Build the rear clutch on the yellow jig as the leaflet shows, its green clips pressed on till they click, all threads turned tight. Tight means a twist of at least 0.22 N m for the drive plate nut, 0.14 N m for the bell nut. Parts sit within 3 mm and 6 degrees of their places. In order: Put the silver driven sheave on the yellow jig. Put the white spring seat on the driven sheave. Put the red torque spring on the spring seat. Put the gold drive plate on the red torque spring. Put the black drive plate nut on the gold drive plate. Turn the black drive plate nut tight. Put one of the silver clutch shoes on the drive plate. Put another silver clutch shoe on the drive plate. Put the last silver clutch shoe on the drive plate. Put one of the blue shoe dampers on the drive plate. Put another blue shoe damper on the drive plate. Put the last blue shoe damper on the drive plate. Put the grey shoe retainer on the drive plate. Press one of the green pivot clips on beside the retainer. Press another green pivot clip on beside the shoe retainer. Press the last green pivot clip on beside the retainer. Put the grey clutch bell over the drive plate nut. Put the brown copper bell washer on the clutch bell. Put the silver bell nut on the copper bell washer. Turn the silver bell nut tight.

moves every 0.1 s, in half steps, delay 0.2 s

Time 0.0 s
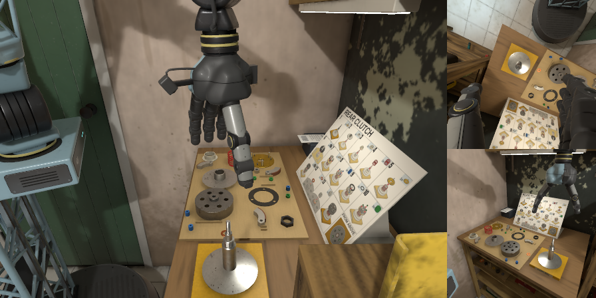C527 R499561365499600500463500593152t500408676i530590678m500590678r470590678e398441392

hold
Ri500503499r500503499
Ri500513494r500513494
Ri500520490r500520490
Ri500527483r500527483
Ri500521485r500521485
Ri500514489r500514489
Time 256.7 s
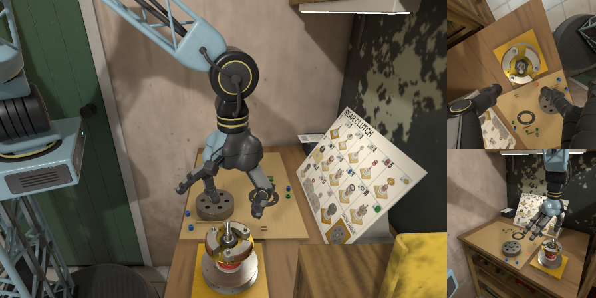C527 R504595370500600500413500550091t500442678i530624657m500556680r470625657e411456366

Rt500482497
Rt500490497
hold
Rt500496498
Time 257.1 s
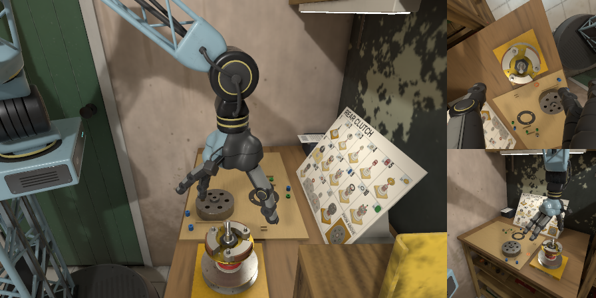C527 R504595370500600500413500550152t500412678i530624657m500590679r470625657e411456366

R500496500t500501499m500497500
R500492500t500505499m500493500
R500488500t500509500m500491500
R500484502500502500500t500510499m500490499
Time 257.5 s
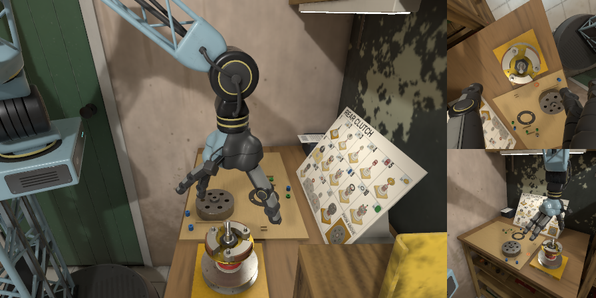C527 R504595370500600500413500550152t500410676i530624657m500588679r470625657e411456366

R503480505500504500500t500510499m500490499
R507478511500506500500t500508499m500490499
R512478518500508500500t500507500m500490500
R516480525500508500500t500506500m500490500
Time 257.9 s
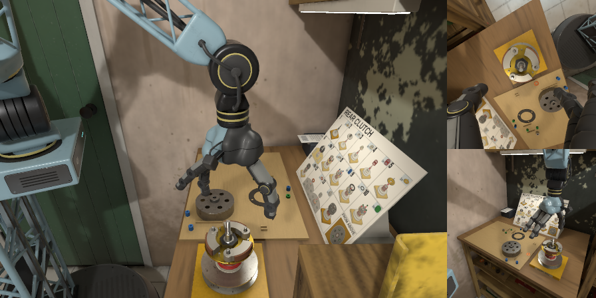C527 R504591371500600500414500552129t500422676i530624657m500574678r470625657e410455368

R522484532500510500500t500507500m500489500
R525490537502510500500t500508500m500489500
R527496539502512500500t500508500m500489500
R526500541500512500500t500508500m500489500
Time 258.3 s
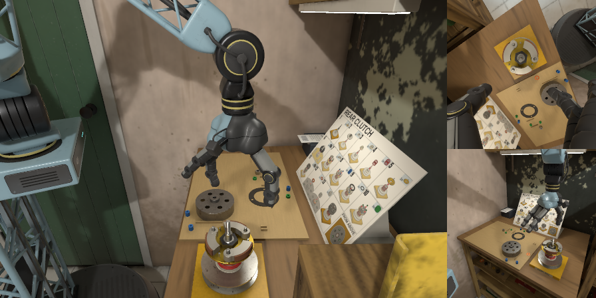C527 R508588376500600500418500557109t500430676i530624657m500561678r470625657e412454371

R526502543500512500500t500508500m500489498
R528504543500510500500t500509500m500488493
R528508541500510500500t500509500m500488488
R528510541500510500500t500509500m500489485
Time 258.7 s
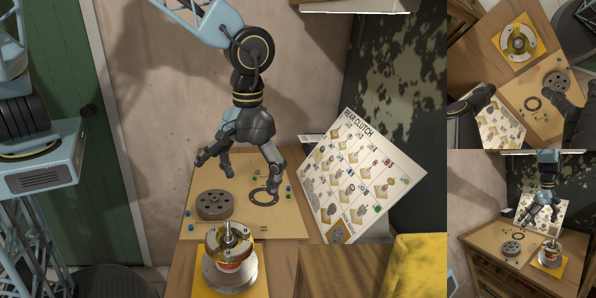C527 R513588385500600500423500564086t500438676i530624657m500548677r470625657e417455374

R526512541500512500500t500509499m500491489
R525514539500512498500t500510495m500491494
R525518537500512498500t500511490m500490498
R525520539500510500500t500511486m500489500
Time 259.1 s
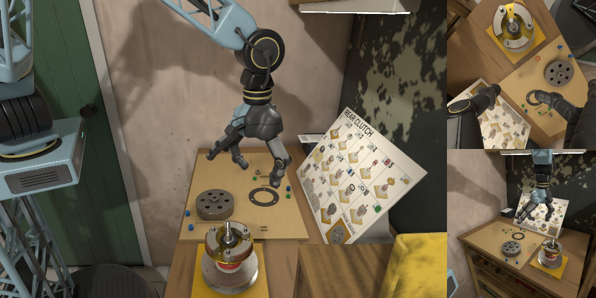C527 R519590393500600500428500570061t500449676i530624657m500533661r470625657e424457378

R525522537500512500500t500510486m500495500
R525522537500512500500t500509491m500496500
R525522537502512500500t500508496e530518507
R525522537502510500500t500507499m500498500e530520507
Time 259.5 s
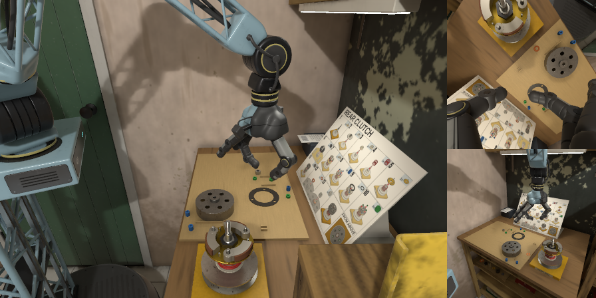C527 R524594400500600500434500576036t500464660i530624657m500523660r470625657e431460381

R524522535500510498500t500506500e531518511
R525522537500510498500t500506501e531516518
R523522540500512500500t500505500
R523524538500512500500t500504500
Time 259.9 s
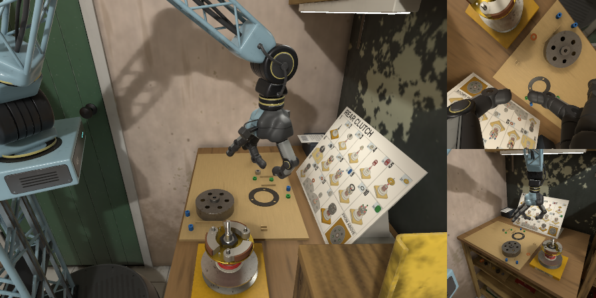C527 R529599408500600500440500580026t500472657i530624657m500521660r470625657e437464383

R524524536500512500500t500501499i500499501m500496498r500499501
R524522535500510498500t500505497i500495504m500488495r500495505
R524524535500510500500t500502500i500501500m500501500r500501500
R524526535500512500500m500504502r500501499
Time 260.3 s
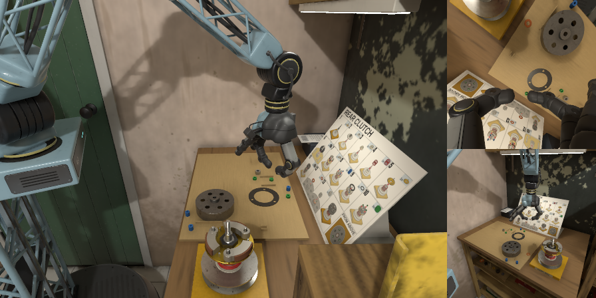C527 R534604416500600500447500585020t500476657i530624657m500519659r470624657e444468388

R522526536500512500500
R522526536502512498500r500502498
R522526536500510498500
R522526534500510500500r500504496
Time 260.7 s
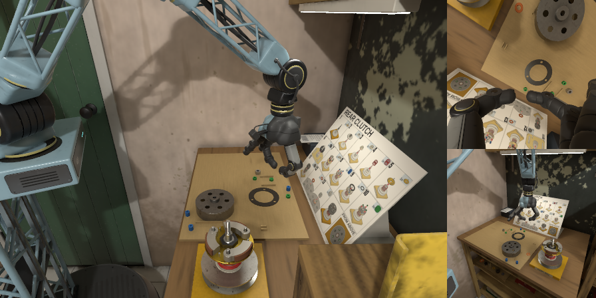C527 R539609423500600500455500589019t500477657i530625657m500520660r470622660e450473392

R525526537500510500500
R524528534500512500500
R522528534500512498500r500504496
R522528534502512498500
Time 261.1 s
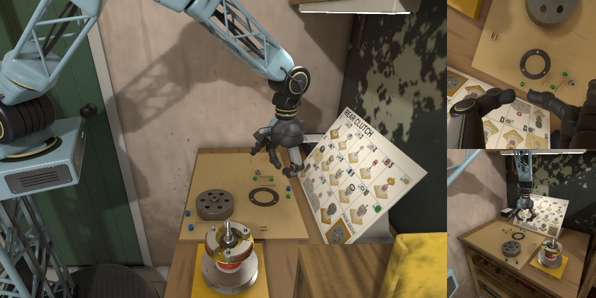C527 R543614430500600500461500592020t500477657i530625657m500520660r470622659e456478397

R522528532502510500500
R519530529500510500500
R518530527500510500500
R514526528500510498500
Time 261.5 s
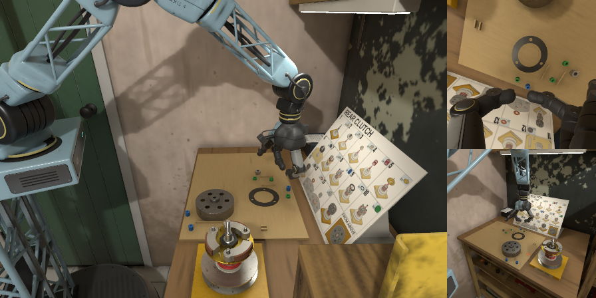C527 R548620436500600500469500595020t500477658i530625657m500520660r470622659e461483402

R513526520500508500500
R510526516500508500500
R507526513500506500500
R507522511500506498500
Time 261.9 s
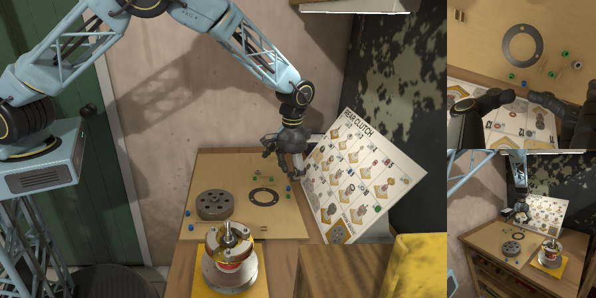C527 R551626441500600500475500597020t500477658i530625657m500520660r470622659e465488406

R506520507500504498500
R503518503500504500500
R502514502502504500500
R500510500
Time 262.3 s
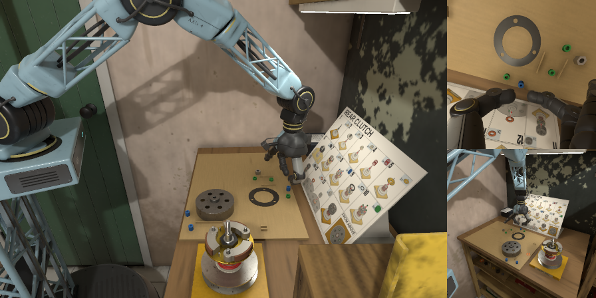C527 R552631443500600499479501598020t500477658i530625657m500520660r470622659e467490408

R500508500
R500506500
R500504500
hold
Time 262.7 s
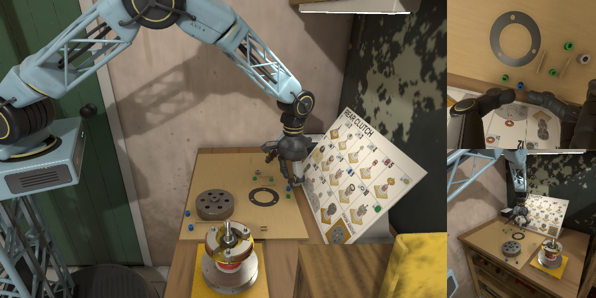C527 R552633443500600500481500598020t500477658i530625657m500520660r470622659e468492408

hold
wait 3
R500512500
R498524498498500500500
R498530498
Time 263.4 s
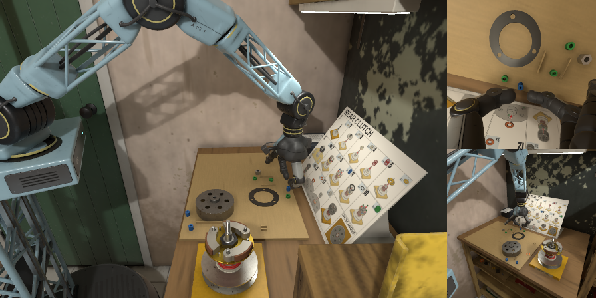C527 R552633443500600500481500598020t500477658i530625657m500520660r470622659e468492408

R500524500
R500512500
R500504500
hold
